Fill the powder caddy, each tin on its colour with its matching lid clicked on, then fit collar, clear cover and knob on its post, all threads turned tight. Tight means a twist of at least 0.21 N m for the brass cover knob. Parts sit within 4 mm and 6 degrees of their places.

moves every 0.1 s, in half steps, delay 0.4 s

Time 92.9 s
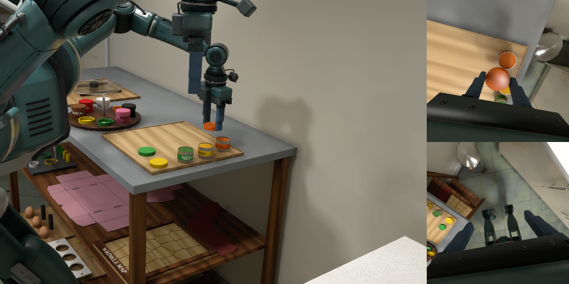C521 R493557464500600499501499400110e457514400 L507619594500600500558500418051e435542600

L547506502
L539504500
L521502502
hold
hold
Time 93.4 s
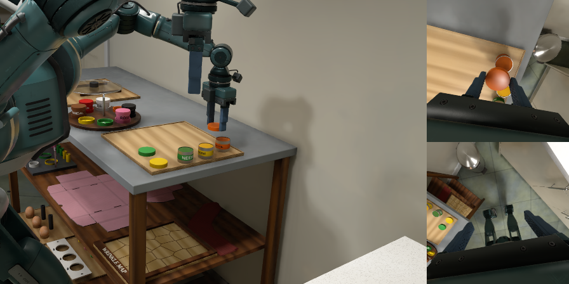C521 R493557464500600499501499400110e457514400 L512620594500600500558500418051e442542596

L500500500
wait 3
L499512504
L497526507
L497536507
L499538502
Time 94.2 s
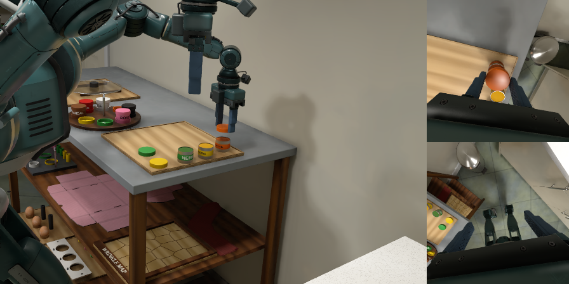C521 R493557464500600499501499400110e457514400 L516620594500600500558500418051e445543595

L500532500
L500524500
L500522500
L500522500e509502495
L498528499e510498491
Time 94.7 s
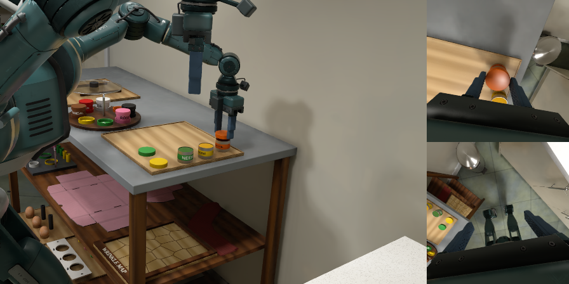C521 R493557464500600499501499400110e457514400 L516628595500600500558500418051e446546595

L498534499
L498534499
hold
hold
hold
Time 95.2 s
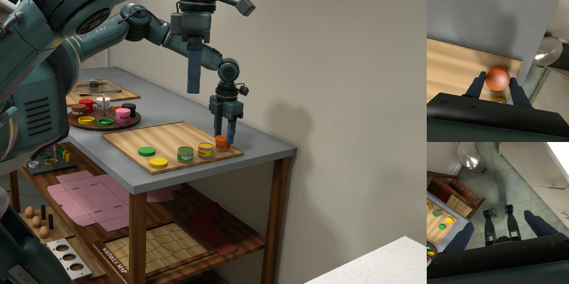C521 R493557464500600499501499400110e457514400 L516630595501600501558500418051e447546594

L498512499
L497494501
L487474512499504502500
L470456527500506500500
L444458548500510500500
L426472565500516500500
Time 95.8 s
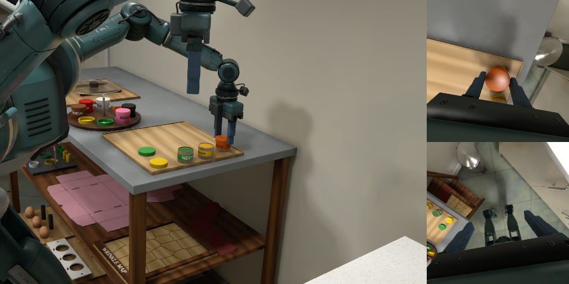C521 R493557464500600499501499400110e457515400 L516630595501600501558500418051e447545594

L416484574499518502500
L416488574499518502500
L417490572500518500500
L416490574502518501500
L416490574501520503500
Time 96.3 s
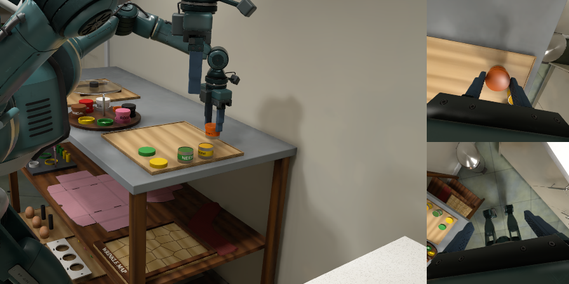C521 R493557464500600499501499400110e457514400 L503622607501600500550500413051e429545604

L419492573501520503500e428654514
L419494573499518502500e449658497
L412492579501516503500e462612487
L410490578501516503500e463554489
L411490576501516503500e464528492
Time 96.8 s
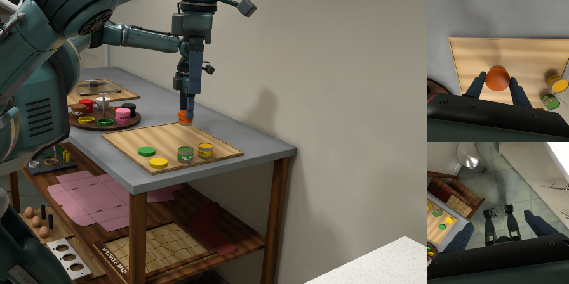C521 R493557464500600499501499400110e457514400 L482619626501600500534500406051e406569612

L413490577501516503500e468516494
L413488577501518503500e468498498
L413488577502518501500e471488501
L415486578502518501500e480488501
L415488578502518501500e491492501
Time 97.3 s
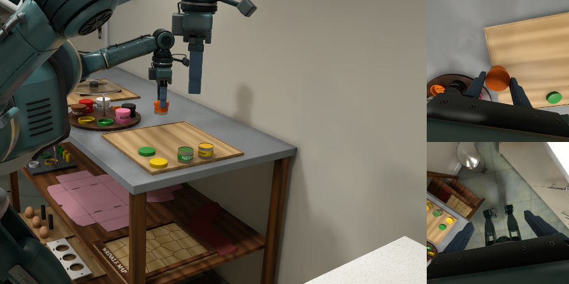C521 R493557464500600499501499400110e457514400 L460617645501600499519499402051e397587609

L415488576501518503500e499484504
L422492570501516503500e502476505
L431496563502514501500
L451504547502512501500
L471508529502508501500
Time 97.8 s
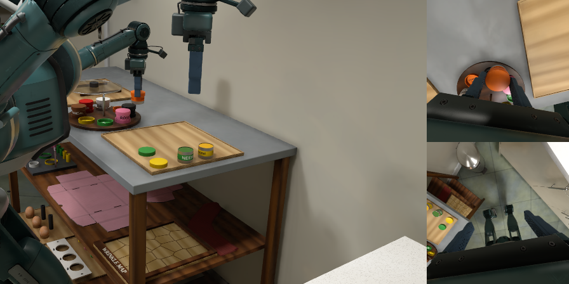C521 R493557464500600499501499400110e457514400 L439615663501600499504499400051e392585609

L487506516
hold
L499498502
hold
hold
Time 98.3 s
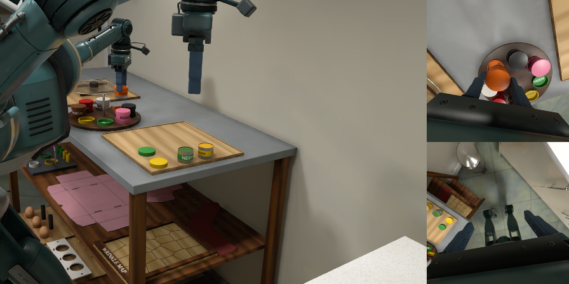C521 R493557464500600499501499400110e457514400 L424616676501600499492499400051e393580610

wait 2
L500516500
L500532500
L500544500
L501544498
L501538498
L500528500
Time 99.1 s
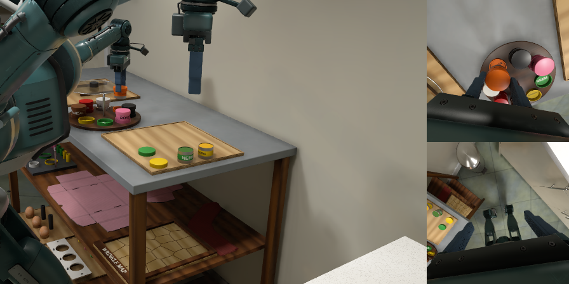C521 R493557464500600499501499400110e457514400 L424618677500600500492500400051e393581610

L500520500
L500514500
L500508500
hold
hold
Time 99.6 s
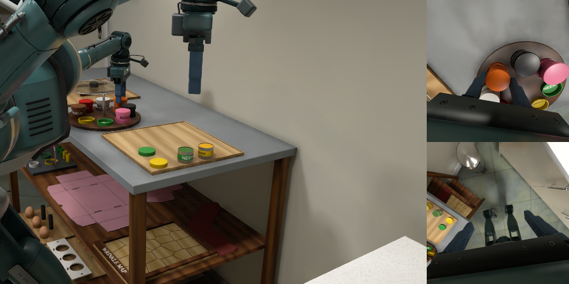C521 R493557464500600499501499400110e457514400 L424628677500600500492500400051e392585609

L500504500499500502510
L500504500499500502508
hold
hold
L500494500
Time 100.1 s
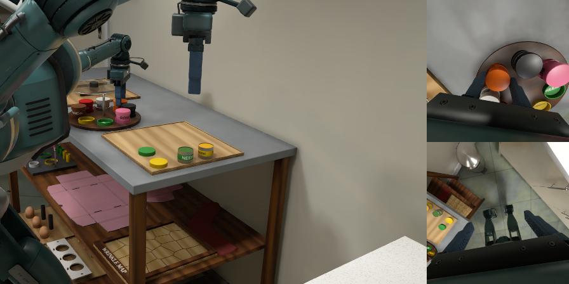C521 R493557464500600499501499400110e457514400 L424629677501600500492500400051e392585609

L501476496
L505460487500502500500
L518464455501508498500
L530480421500516500500e454538481
L535496402500520500500e444534479
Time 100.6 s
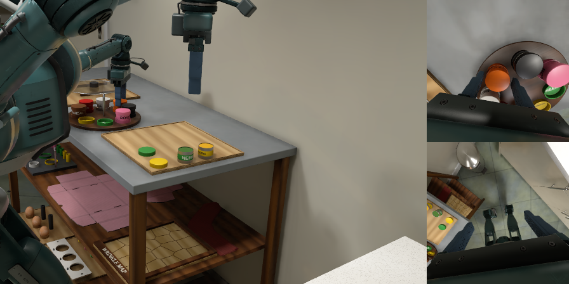C521 R493557464500600499501499400110e457514400 L424629677500600500492500400059e392585609

L537502398500522500500e445516482
L536504396498522499500e455516482
L536506394498522499500e470520484
L538506395498520499500e480520485
L537506396498520499500e481502493
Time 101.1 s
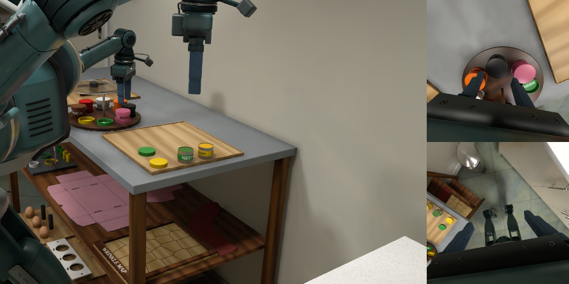C521 R493557464500600499501499400110e457515400 L431623658500600501479501402059e381591605

L537506396496522500500e486494497
L538506395496522500500e496498499
L540506395498522499500e506504500
L538506395498522499500e511500504
L537506396498520499500
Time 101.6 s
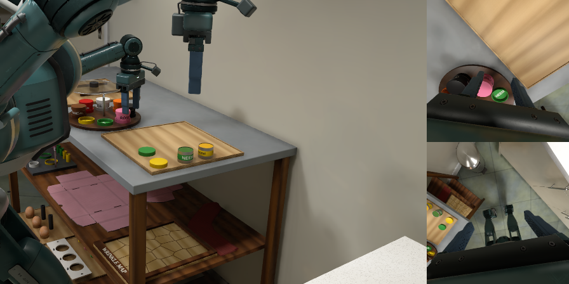C521 R493557464500600499501499400110e457514400 L441624631500600501460501408059e375593602

L538504395498520499500
L539504397498522499500
L539506397498522499500
L536506407498520499500
L529504417498516499500e547458521
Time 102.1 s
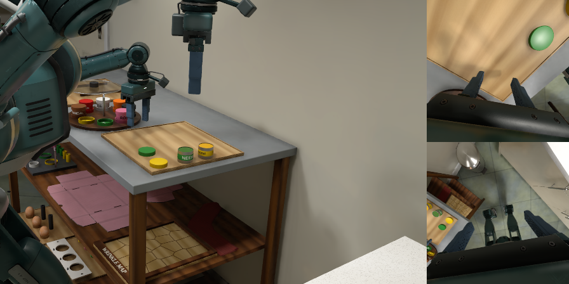C521 R493557464500600499501499400110e457514400 L449625607500600501446501416059e377593603

L523502438497512501500
L515502458497508501500
L508500480
L503500493498502499500
hold
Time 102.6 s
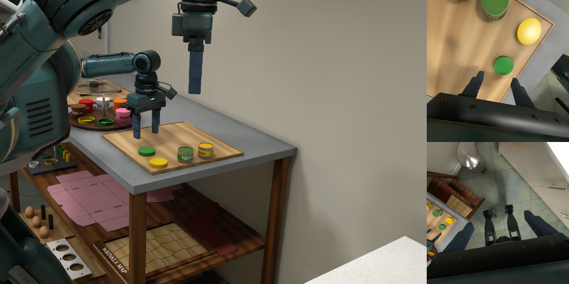C521 R493557464500600499501499400110e457514400 L458626583500600501432501427059e388586608

hold
hold
hold
hold
L499512504500508500500
L496526505500516500500
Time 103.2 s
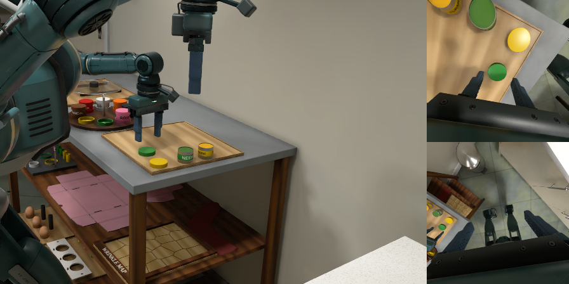C521 R493557464500600499501499400110e457514400 L460626579500600500430500429059e392582610

L496538505500518500500
L497542501500518500500
L500536500500512500500
L500528500
L500516500
L500508500
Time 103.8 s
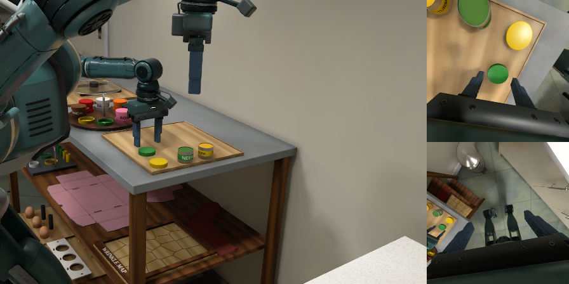C521 R493557464500600499501499400110e457514400 L459633580500600500422500438059e390583609

hold
hold
L500500500500500500480
hold
hold
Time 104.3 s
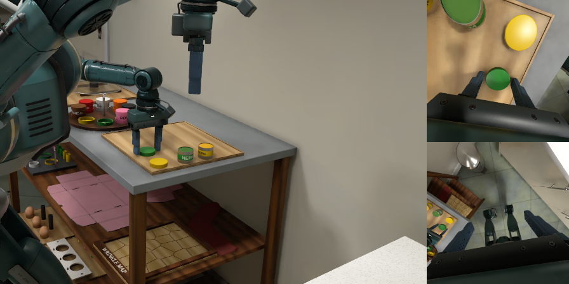C521 R493557464500600499501499400110e457514400 L459637580500600500421500439059e390583609

hold
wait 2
L508482497
L520462493
L545452484
L567456473
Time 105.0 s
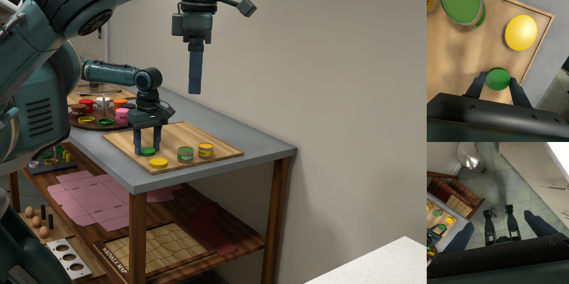C521 R493557464500600499501499400110e457514400 L459637580500600500421500439051e390583609

L583460466
L585464465
L579470469499500497500e588414479
L567476473e572442475
L549484481e551464480
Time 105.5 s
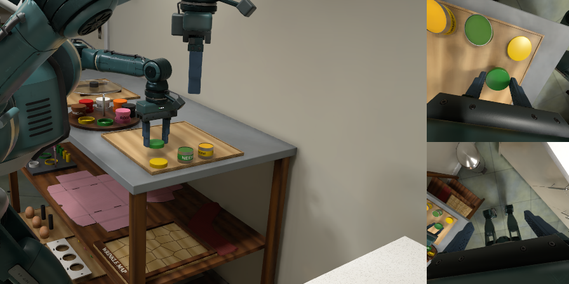C521 R493557464500600499501499400110e457514400 L470627576499600500420500439051e408566612

L533488487
L516494493
L505498498
hold
hold
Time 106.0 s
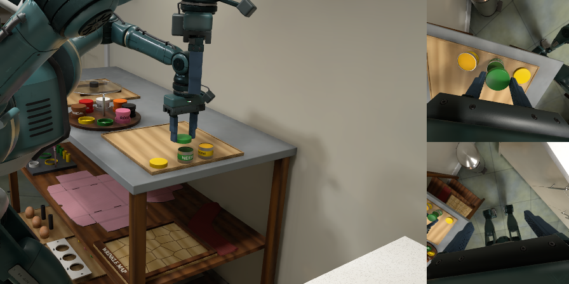C521 R493557464500600499501499400110e457514400 L487621569500600500421500439051e423551607

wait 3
L499512502
L499526504
L497538503
L497540501
L500532500e510496496
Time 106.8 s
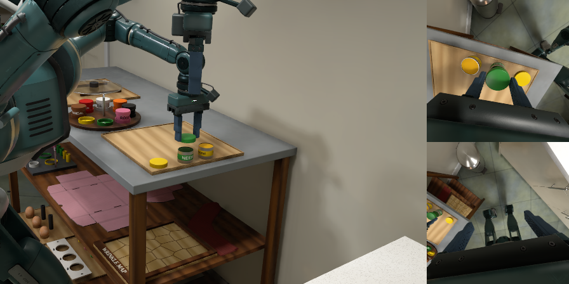C521 R493557464500600499501499400110e457514400 L489620568501600500421500439051e425550607

L500524500e511490494
L500522500
L500524500
L499532502
L497536501
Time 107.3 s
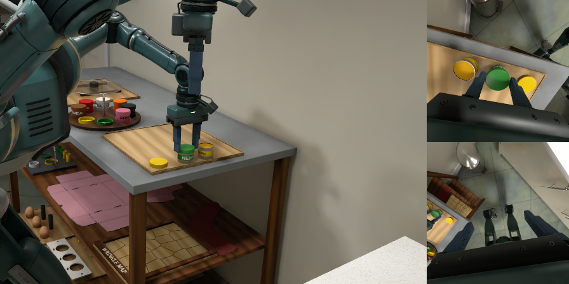C521 R493557464500600499501499400110e457514400 L488629569500600500421500439051e427551606

L497536501499500502500
hold
hold
hold
L497510501
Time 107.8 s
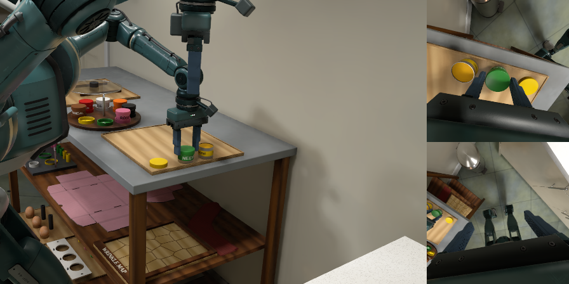C521 R493557464500600499501499400110e457514400 L489631568501600501421501439052e429550605

L497494503
L483478515499496502500
L468462530500492500500
L447464552500486500500
L432476567500480500500
L423486574500478500500
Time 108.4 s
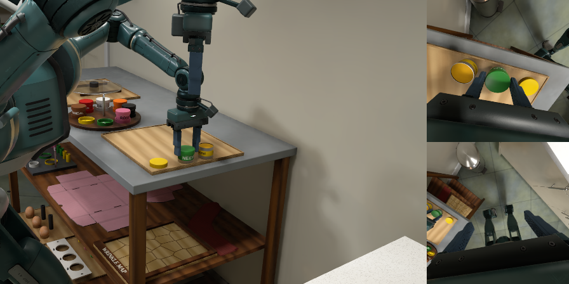C521 R494557464500600499501499400110e457514400 L488631569500600500421500439051e428550606

L422490576502478501500e396646495
L422490576501478503500e409622479
L419490577501476503500e418578473
L418490579501476503500e417540475
L418490581503478503500e424528474
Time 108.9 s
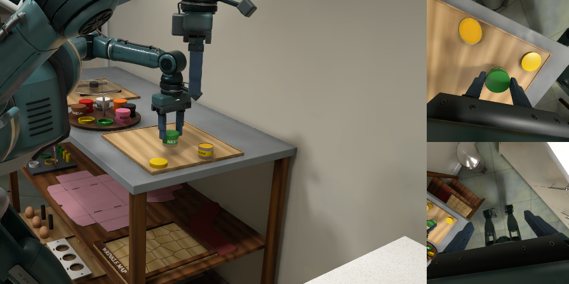C521 R493557464500600499501499400110e457514400 L472623584502600499431500428051e399579611

L420488580501478503500e436528472
L421488578502476501500e437512475
L421488578502476501500e441504476
L420486580502478501500e451506476
L420488580502478501500e457500478
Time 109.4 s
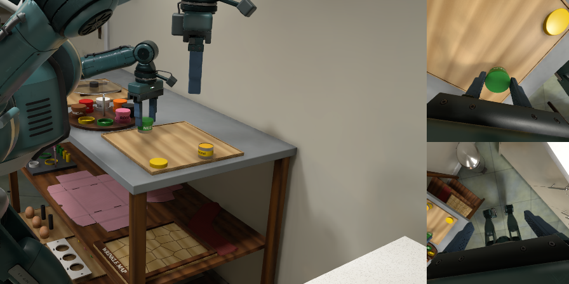C521 R493557464500600499501499400110e457514400 L453621602501600499445500416051e382591605

L421488578501478503500e462494482
L428488572501480503500e470490488
L438490563502482501500e478490491
L455494547502486501500e485492494
L470494531502492501500e493494497
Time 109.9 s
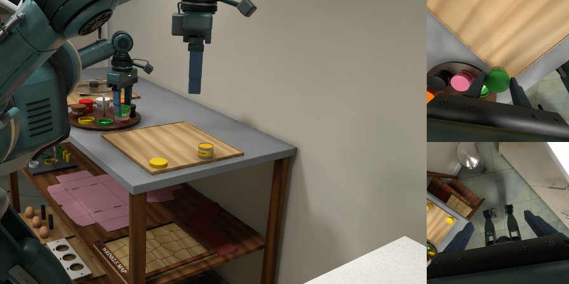C521 R493557464500600499501499400110e457514400 L433618623501600500464500407051e368594598

L485496516500496500500e496498499
L495498507500498500500e498500499
L499500502e498500499
Le500500500
hold
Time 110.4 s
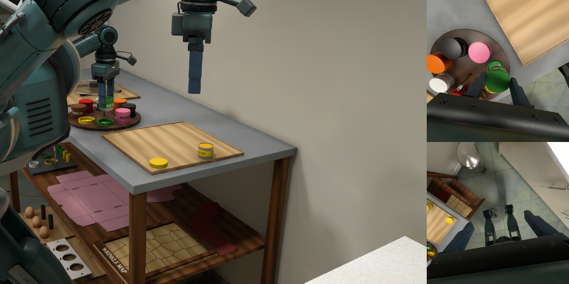C521 R493557464500600499501499400110e457514400 L418616637500600500477500403051e363592596

hold
hold
L503516499
L503534499
L502548501
L500550500
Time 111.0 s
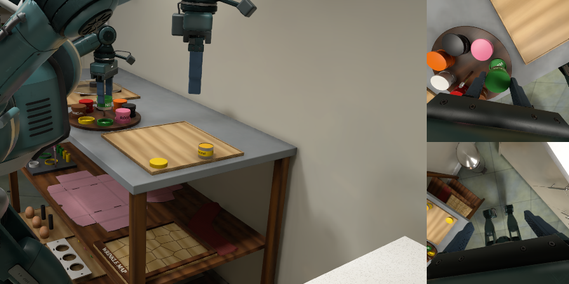C521 R493557464500600499501499400110e457514400 L417616637500600500478500402051e362592596

L500540500
L500528500
L500520500
L500514500
L500508500
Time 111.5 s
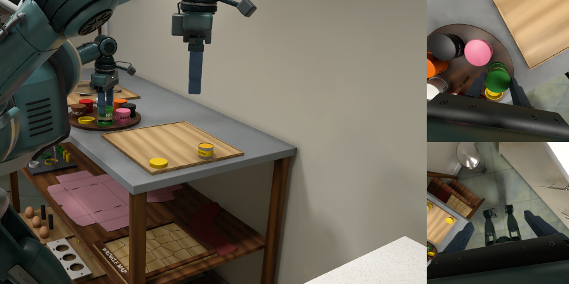C521 R493557464500600499501499400110e457514400 L418626637500600500478500402051e361595594

hold
hold
L500504500500500500510
L500504500500500500509
hold
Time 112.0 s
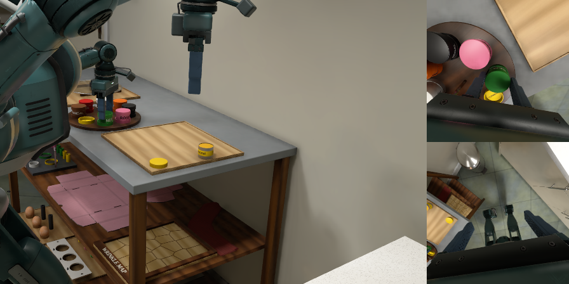C521 R493557464500600499501499400110e457514400 L418630637500600500478501402051e361596593

hold
L501496498
L501476496
L509458489500502500500
L528464457500510500500e505488509
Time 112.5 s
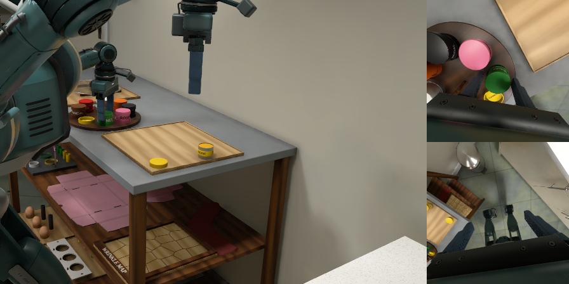C521 R493557464500600499501499400110e457514400 L418630637500600501478501402060e360596593

L548480429500518500500
L557494411499522502500
L561500408498524499500
L562504406498524499500
L562504406498524499500
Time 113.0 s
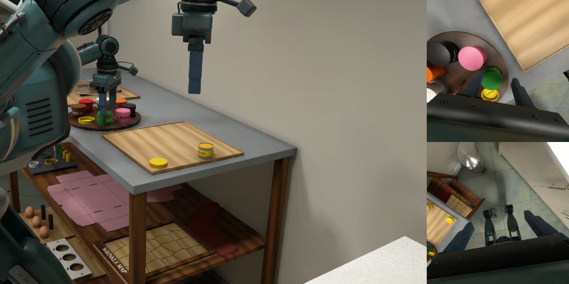C521 R493557464500600499501499400110e457514400 L422624631500600501474501404060e361595594

L563504407498524499500
L563502409498524499500e541480532
L561502408498524499500e552470536
L561504408498524499500
L563504407498524499500
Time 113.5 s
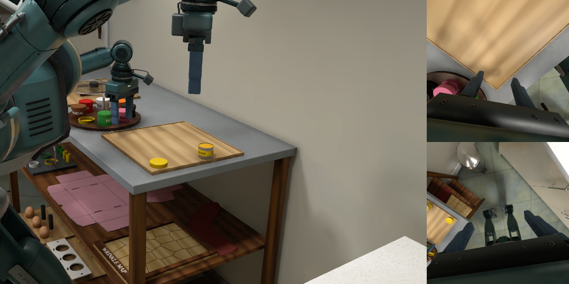C521 R493557464500600499501499400110e457514400 L438624607500600500454500411060e367595597

L563504407499522497500
L561504408499522497500
L560502410498524499500
L558502415498522499500
L551502426498518499500
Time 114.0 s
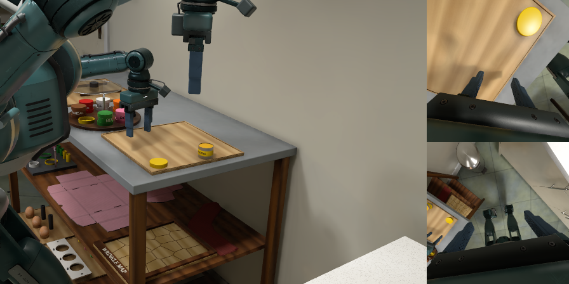C521 R493557464500600499501499400110e457515400 L454625583500600500436500423060e382587607

L537502446498514499500
L525502465498510499500
L514500482
L507500494
hold
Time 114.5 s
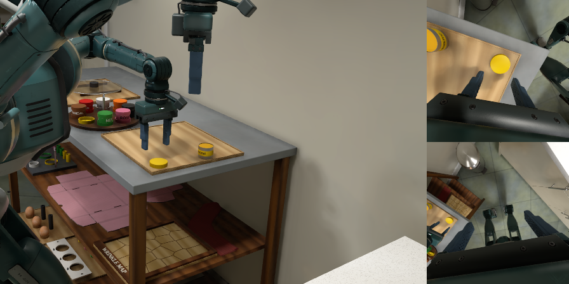C521 R493557464500600499501499400110e457515400 L468626562500600500423500437060e410564612

hold
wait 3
L499512502
L496526505
L496538505e505496498
L499540502e510486497
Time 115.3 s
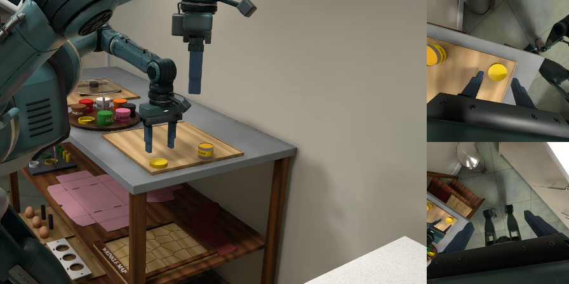C521 R493557464500600499501499400110e457515400 L470626559500600500421500439060e417558610

L502536501e515488495
L500528500e510498497
L498516499
L500508500
hold
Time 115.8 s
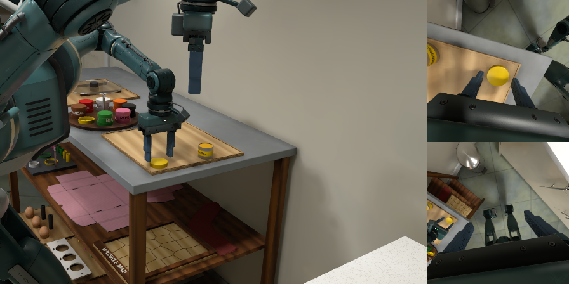C521 R493557464500600499501499400110e457515400 L470635559500600500421500439060e418557610

hold
L500500500500500500479
hold
hold
hold
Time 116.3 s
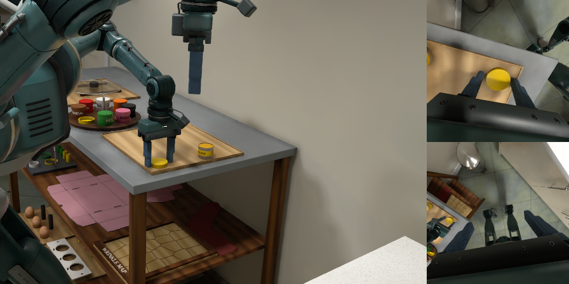C521 R493557464500600499501499400110e457515400 L470637559500600500421500439060e419557609

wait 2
L512482507
L529462518
L556454533
L576456546502500501500
L589458553
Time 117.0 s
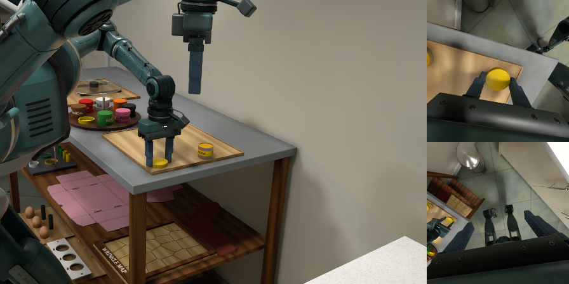C521 R493557464500600499501499400110e457515400 L470637559500600500421500439050e419557609

L590462556e540472482
L583466551501500498500e540480482
L572470546
L555478535
L536486523
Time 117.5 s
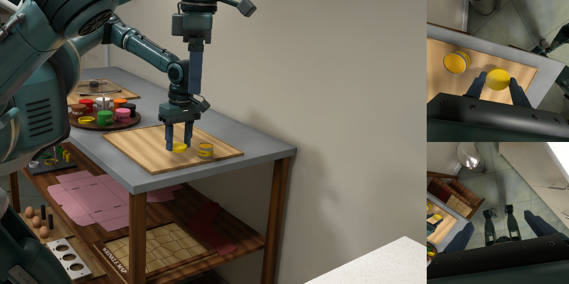C521 R493557464500600499501499400110e457515400 L487625570499600500421499439050e426550606

L517494511
hold
L502500501
hold
hold
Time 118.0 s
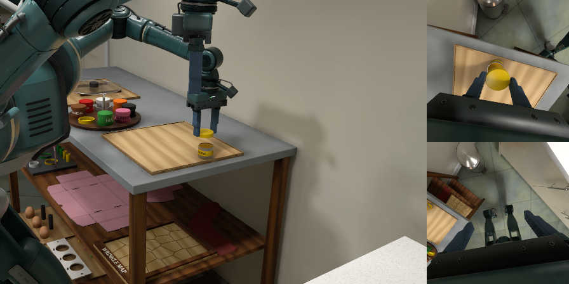C521 R493557464500600499501499400110e457514400 L502619579500600500421500439050e433547603

hold
hold
L499514497
L500528496
L501538496e512492492
L501538498
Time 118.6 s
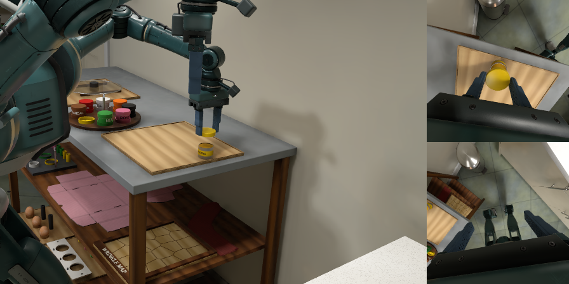C521 R493557464500600499501499400110e457514400 L503619579500600500421500439050e433546603

L500532500
L499526502
L500522500
L500522500e509498495
L500524500e509494493
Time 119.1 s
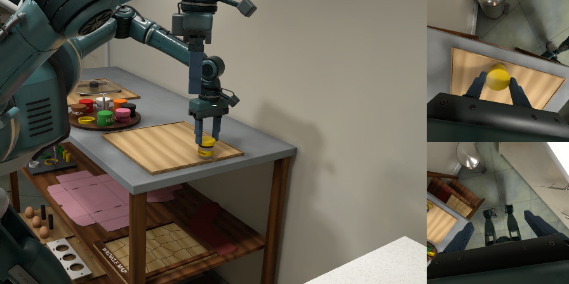C521 R493557464500600499501499400110e457514400 L503628579500600500421500439050e436546601

L499530502e512496492
hold
hold
hold
L500512500
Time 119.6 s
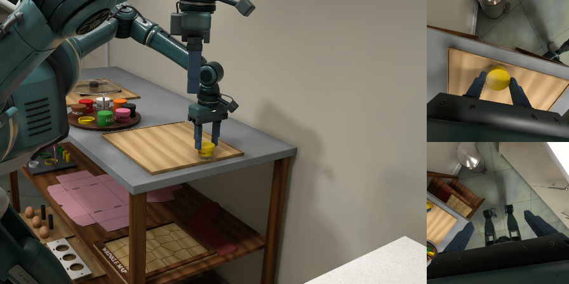C521 R493557464500600499501499400110e457514400 L503630579501600500421501439050e437546600

L497494501
L484474508
L467456519
L440458536
L420472550
L412486553
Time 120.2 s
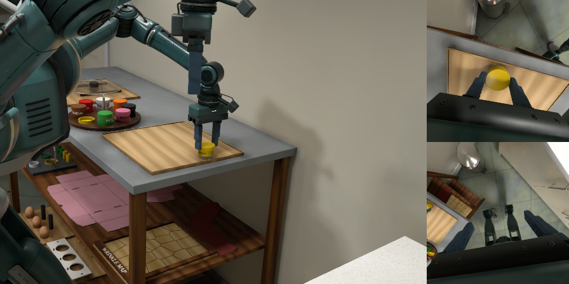C521 R493557464500600499501499400110e457515400 L503630579500600500421500439050e437545600

L413490549
L416492548e405660516
L415494550e417664492
L408494558e422622479
L406492557e419574476
